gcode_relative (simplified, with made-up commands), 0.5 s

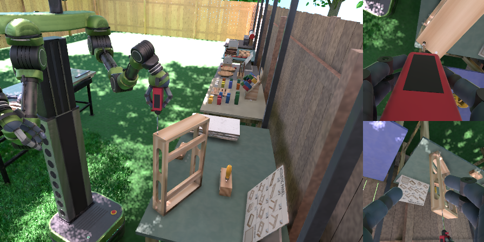R 451 -475 1371, 39 42 -82, -77 63 -5, 55, tips 0 -37 145, 12 35 146, -12 36 147. L 693 -60 1432, -2 0 -100, 94 34 -2, 35, tips 0 25 144, 12 -27 146, -12 -27 146. Base. Camera 1229 -900 1867, -39 80 -46, 88 47 6

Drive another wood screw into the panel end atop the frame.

T1 G91 G1 X0.0 Y0.0 Z0.0 A0.0 B0.0 C0.0 S55.3
T2 G91 G1 X-0.1 Y-0.2 Z-4.3 A0.0 B0.0 C0.0 S19.9
